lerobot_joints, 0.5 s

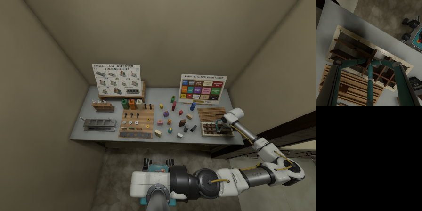R joints 85 85 -104 110 82 -72 -62, 428 -530 54, -1 0 -100, 3 100 0, 14, tips 0 -20 199, 8 7 196, -6 7 196. Torso joints 411. Base. Camera 51 -9 1099, 50 2 -87, 3 -100 -1
{"j1.pos": 84.6, "j2.pos": 85.4, "j3.pos": -104.1, "j4.pos": 110.3, "j5.pos": 81.9, "j6.pos": -71.8, "j7.pos": -61.9, "grip.pos": 8, "thumb_x.pos": 0.0, "thumb_y.pos": -19.8, "thumb_z.pos": 199.2, "index_x.pos": 7.6, "index_y.pos": 7.4, "index_z.pos": 196.4, "middle_x.pos": -6.0, "middle_y.pos": 7.5, "middle_z.pos": 196.0, "t1.pos": 410.8, "forward.pos": 0.0, "left.pos": 0.0, "turn_left.pos": 0.0}

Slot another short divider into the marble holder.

{"j1.pos": 86.5, "j2.pos": 84.8, "j3.pos": -101.7, "j4.pos": 108.8, "j5.pos": 84.1, "j6.pos": -75.8, "j7.pos": -61.3, "grip.pos": 29, "thumb_x.pos": 0.0, "thumb_y.pos": -19.9, "thumb_z.pos": 199.9, "index_x.pos": 34.0, "index_y.pos": 14.4, "index_z.pos": 201.9, "middle_x.pos": -36.3, "middle_y.pos": 15.3, "middle_z.pos": 201.5, "t1.pos": 410.8, "forward.pos": 0.0, "left.pos": -0.1, "turn_left.pos": 0.0}
